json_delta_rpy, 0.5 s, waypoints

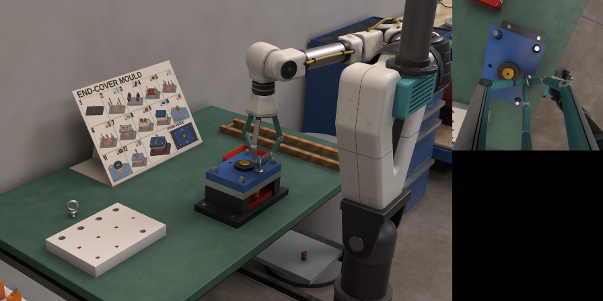R 435 -231 992, 0 0 -100, -98 19 0, 2, tips 0 -9 195, 5 3 195, -7 -1 194. Base. Camera -413 1047 1735, 55 -73 -42, -79 -61 3

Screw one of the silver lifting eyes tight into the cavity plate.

{"arm": {"position": {"x": -0.7, "y": -1.1, "z": 0.8}, "rotation": {"roll": 0.1, "pitch": 0.0, "yaw": -26.8}, "grip": 0.00, "thumb": {"thumb_x": 0.0, "thumb_y": 10.1, "thumb_z": -1.2}, "index": {"index_x": -12.9, "index_y": -8.4, "index_z": -4.4}, "middle": {"middle_x": 16.4, "middle_y": -4.5, "middle_z": -4.2}}}
